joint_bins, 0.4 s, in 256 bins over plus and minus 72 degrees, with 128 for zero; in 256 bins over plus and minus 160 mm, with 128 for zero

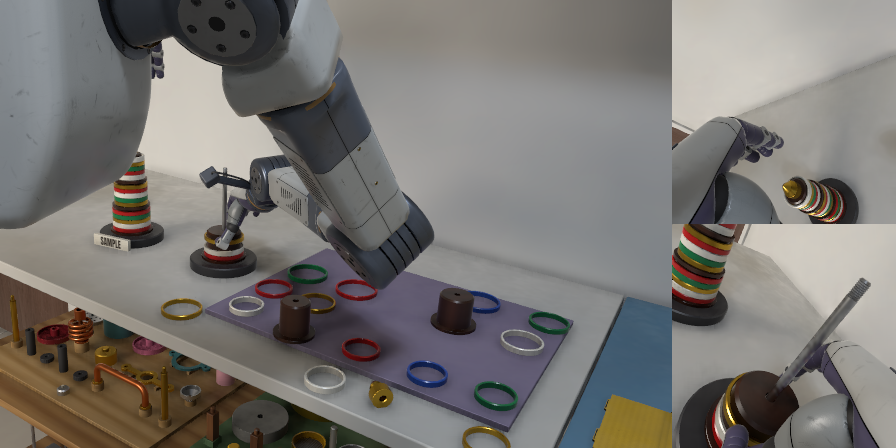R joints 34 23 -48 80 34 -37 17, 643 -59 55, 18 25 -95, 88 40 27, 83, tips 49 11 105, 22 86 127, 5 132 118, -14 126 114, -31 106 100. L joints 83 31 -72 94 53 -85 58, 640 110 338, 0 0 -100, -100 0 0, 96, tips 15 12 123, 21 -106 124, 4 -106 125, -13 -107 122, -28 -104 102. Torso joints 802. Base. Camera -427 -375 468, 94 11 -32, 14 -99 7

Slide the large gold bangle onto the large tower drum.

128 127 128 126 128 130 127 181 128 128 128 128 128 128 128 128 128 128 128 128 128 128 128 128 128 128 128 128 128 128 255 128 128 128 128 128 128 128 128 128 128 128 128 128 128 128 128 128 128 128
